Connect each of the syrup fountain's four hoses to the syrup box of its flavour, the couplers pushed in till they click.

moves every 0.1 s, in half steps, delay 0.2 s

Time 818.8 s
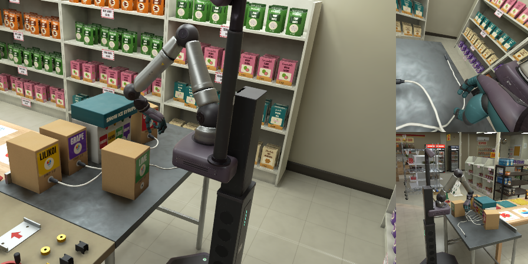C524 R466680647499600509600501507031t515524624i524570625m506570625r490540566l479539560e495562632

R589534622502556499500
R588536620500556500500
R590536620500556500500
R586538617500554500500
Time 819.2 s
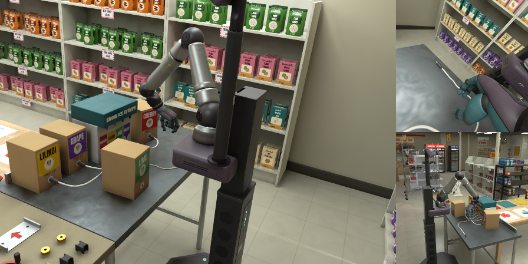C524 R481687669502600509596500473031t515524624i524570625m506570625r490540566l479539560e501568644

R579544609502552499500
R558562587502544499500
R533578559502536499500e514582566
R509576532500524500500e515576556
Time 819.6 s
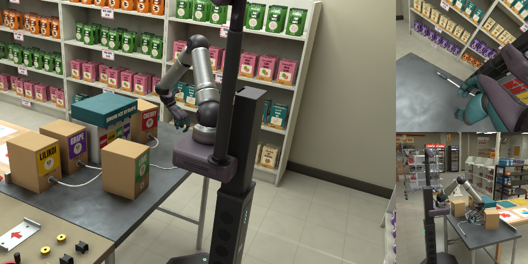C524 R496694690505600507582500442031t515524624i524570625m506570625r490540566l479539560e507579657

R498562513501514502500e511558540
R497534502501506502500e505532520
R499514498
R499502498
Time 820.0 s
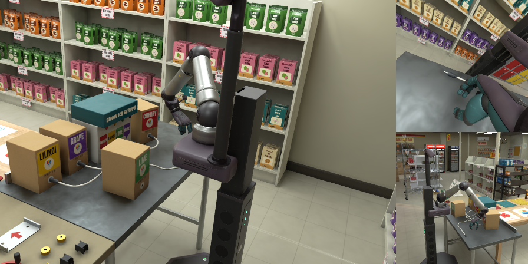C524 R498707696506600506573500431031t515524624i524570625m506570625r490540566l479539560e509591665

hold
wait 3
R500498496
hold
R500498496
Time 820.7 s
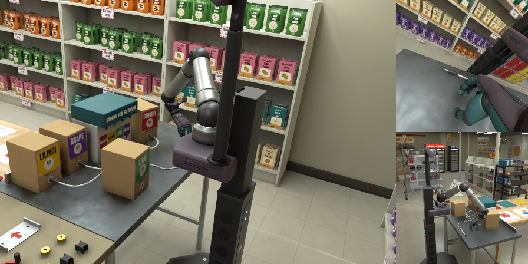C524 R498708696506600507572500431031t515524624i524570625m506570625r490540566l479539560e508591665

hold
hold
B499500500
B490500500
B475500500
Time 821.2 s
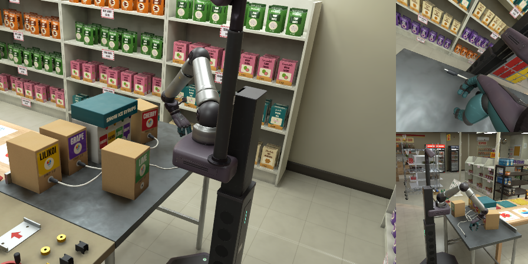C524 R498708696506600507572500431031t515524624i524570625m506570625r490540566l479539560e509591665

B460500500
B451500499
B451500499
B459500499
